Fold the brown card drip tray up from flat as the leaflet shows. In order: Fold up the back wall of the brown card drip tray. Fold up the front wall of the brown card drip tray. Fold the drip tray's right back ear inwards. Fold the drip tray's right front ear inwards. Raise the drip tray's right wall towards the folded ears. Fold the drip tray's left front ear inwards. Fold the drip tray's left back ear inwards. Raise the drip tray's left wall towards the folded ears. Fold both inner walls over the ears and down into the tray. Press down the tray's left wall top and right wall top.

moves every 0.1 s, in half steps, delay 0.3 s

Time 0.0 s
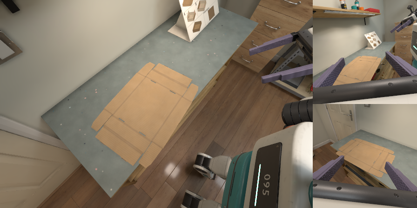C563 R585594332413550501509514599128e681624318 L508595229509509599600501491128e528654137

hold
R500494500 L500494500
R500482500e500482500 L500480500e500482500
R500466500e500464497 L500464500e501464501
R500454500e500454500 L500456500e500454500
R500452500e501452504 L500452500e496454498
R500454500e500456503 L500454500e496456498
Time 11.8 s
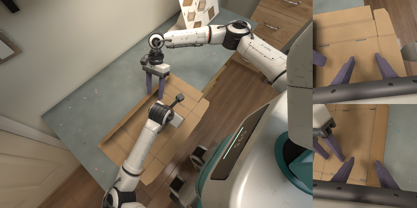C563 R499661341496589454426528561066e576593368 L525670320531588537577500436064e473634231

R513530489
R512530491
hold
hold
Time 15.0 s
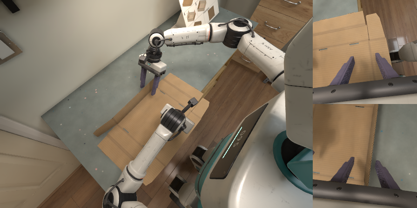C563 R489662350479593469423505564066e577591368 L533664313524588541577509437066e474634231

R500526500 L522530483504500505500
L499536502
R503522499 L481528516500500500500
R505520496 L473512521
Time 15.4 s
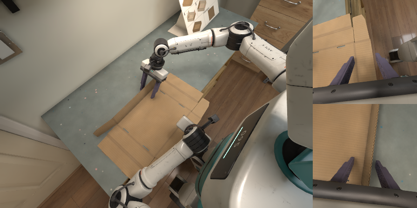C563 R488670351473593474423496564066e580595369 L543667305516586548575521437066e477638230

R508520495 L479500515492500490500
R509520493 L483494513482500480500
L482492515479498476500
R509522493 L482492515479498476500
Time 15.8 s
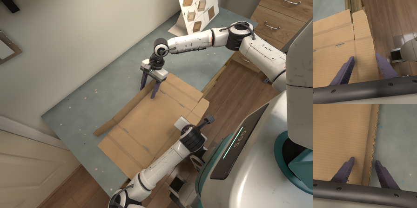C563 R488670351473593474423496564065e580595369 L541672307518587547575519437067e477639228

L483490513479498476500
L485488514482498480500
L484480516495498492500
L482472517510498511500
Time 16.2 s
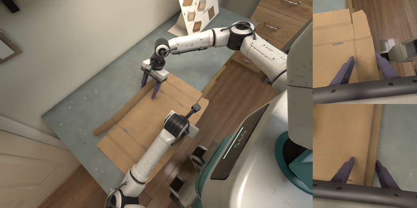C563 R489670350473593474423496564065e581595370 L539669308535588532576493435067e475636229

L479466520520496521500
L471462525524496526500
L466466529524498526500
L465472531521498524500e494486510
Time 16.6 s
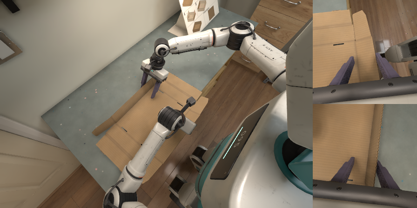C563 R489669351472592474423495564065e581595370 L538665309536588530576492435067e474634231

L463480531516498519500
L461492535514498515500
L463506531511498513500
L466514526509498512500
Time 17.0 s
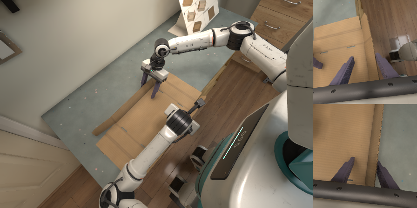C563 R489670351472593474423495564065e581595370 L533658313521587544575514436067e472630234

L468516525510498511500
L468522523508498510500
L472526520507498509500
L475530518504498509500
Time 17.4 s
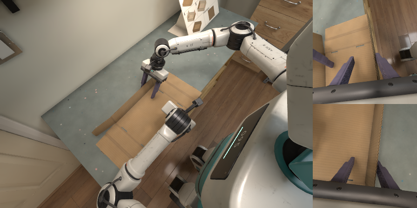C563 R489670351472593474423495564065e581595370 L527659319514585550574524437066e471629233

L480530514
L482526510
hold
hold
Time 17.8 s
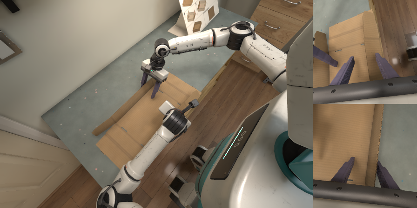C563 R489670351472593474423495564065e581595370 L523662322511584553573530438066e470630231

L486522508
hold
hold
hold
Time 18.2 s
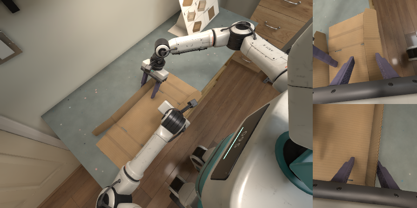C563 R489670351472593474423495564065e581595370 L523663322512584553573529438066e470630231

hold
hold
hold
hold
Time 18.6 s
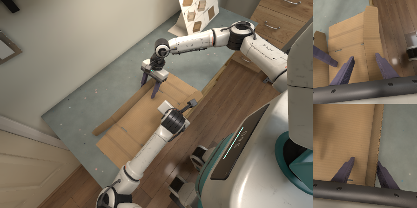C563 R489670351472593474423495564065e581595370 L523663322512584553573529438066e470630231

hold
hold
hold
hold
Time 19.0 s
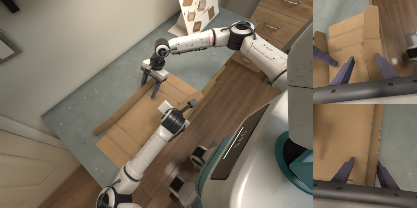C563 R489670351472593474424495564065e581595370 L523663322512584553573529438066e470630231

hold
L490528505
L490536505
L490536505
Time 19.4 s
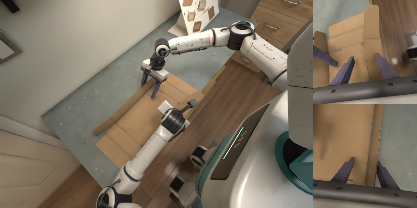C563 R489670351472593474424495564065e581595370 L523663322511584553573529438066e470630231

hold
hold
L490530505
L486506503498498503500
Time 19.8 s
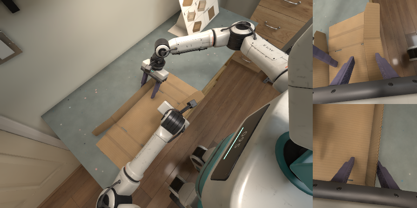C563 R489670351472593475424494564065e581595370 L522663323512584554573529438065e470630230

L487480502497498501500
L498466492497496501500
L520466479497498498500
L537478469494500494500
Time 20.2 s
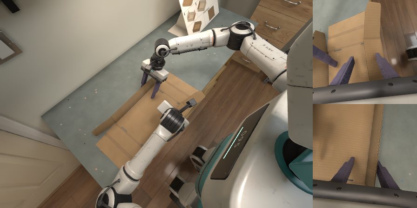C563 R489670351472592474424495564065e581595370 L522663322513585552573527438066e470630231

R506514494 L541486466492500490500
R492478502 L527466479493500491500
R479434511e485462498 L503444495496500495472
R480402514501500503497 L472460509492500490500
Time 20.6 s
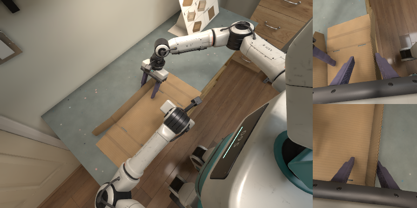C563 R489670350473593474423495564065e581595370 L527656317515586549575522438066e470628234

R496408514499502502460 L444492515485500482460
R507438539496510502500 L430520519484500481464
R514470569497518505460 L431536522486500485478
R517498587499522506460 L439554520493500491500e501516475
